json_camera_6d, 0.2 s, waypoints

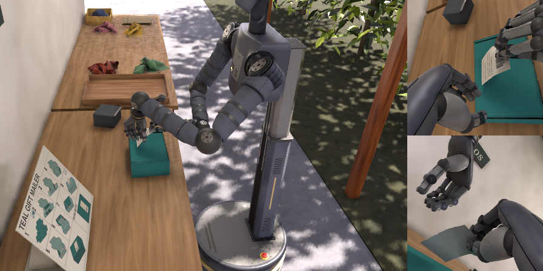R -227 -35 1713, -90 31 30, -43 -71 -56, 0, tips 15 40 124, 21 51 125, 4 51 125, -13 46 121, -27 49 109. L -261 9 1622, 14 89 43, 59 27 -76, 24, tips 15 -27 125, 21 -66 126, 4 -66 125, -13 -67 121, -27 -69 109. Base. Camera 1062, 5 -85 -53
{"right": {"position": [-0.227, -0.035, 1.713], "rotation": [-0.039, 0.632, -0.774, -0.430, -0.710, -0.558], "gripper": 0.000, "thumb": [0.015, 0.040, 0.124], "index": [0.021, 0.051, 0.125], "middle": [0.004, 0.051, 0.125], "ring": [-0.013, 0.046, 0.121], "little": [-0.027, 0.049, 0.109]}, "left": {"position": [-0.261, 0.009, 1.622], "rotation": [0.797, -0.358, 0.487, 0.588, 0.272, -0.762], "gripper": 0.024, "thumb": [0.015, -0.027, 0.125], "index": [0.021, -0.066, 0.126], "middle": [0.004, -0.066, 0.125], "ring": [-0.013, -0.067, 0.121], "little": [-0.027, -0.069, 0.109]}, "base": [0.000, 0.000, 0.000]}

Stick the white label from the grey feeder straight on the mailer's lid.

{"right": {"position": [-0.233, -0.024, 1.711], "rotation": [-0.030, 0.630, -0.776, -0.429, -0.709, -0.560], "gripper": 0.000, "thumb": [0.015, 0.049, 0.121], "index": [0.020, 0.044, 0.123], "middle": [0.004, 0.048, 0.123], "ring": [-0.012, 0.047, 0.121], "little": [-0.027, 0.049, 0.109]}, "left": {"position": [-0.261, 0.009, 1.623], "rotation": [0.797, -0.358, 0.487, 0.588, 0.271, -0.762], "gripper": 0.023, "thumb": [0.015, -0.027, 0.125], "index": [0.021, -0.066, 0.126], "middle": [0.004, -0.066, 0.125], "ring": [-0.013, -0.067, 0.121], "little": [-0.028, -0.068, 0.109]}, "base": [0.000, 0.000, 0.000]}
